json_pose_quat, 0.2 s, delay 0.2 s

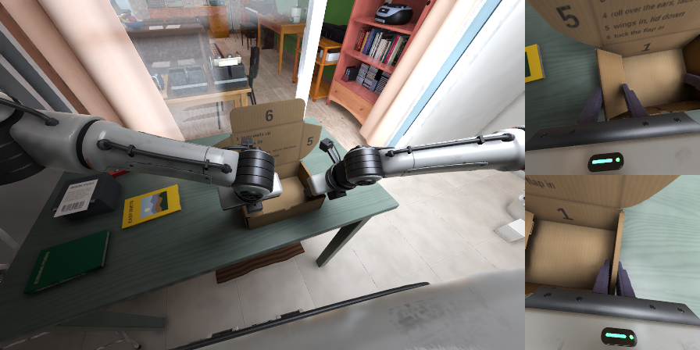R 451 -245 819, 44 5 -90, 10 -100 -1, 15. L 426 -32 861, 40 3 -92, 9 -100 0, 47. Base. Head -12 49. Camera 145 -16 1297, 65 -14 -75, -21 -98 0
{"right": {"position": [0.451, -0.245, 0.819], "rotation": [0.015, -0.973, -0.048, -0.225], "gripper": 0.015}, "left": {"position": [0.426, -0.032, 0.861], "rotation": [0.009, -0.978, -0.042, -0.205], "gripper": 0.047}, "base": [0.000, 0.000, 0.000], "head": [-0.210, 0.849]}

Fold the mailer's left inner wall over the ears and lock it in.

{"right": {"position": [0.450, -0.247, 0.809], "rotation": [0.012, -0.975, -0.048, -0.218]}, "left": {"position": [0.425, -0.020, 0.836], "rotation": [0.010, -0.978, -0.042, -0.205], "gripper": 0.017}, "head": [-0.211, 0.849]}
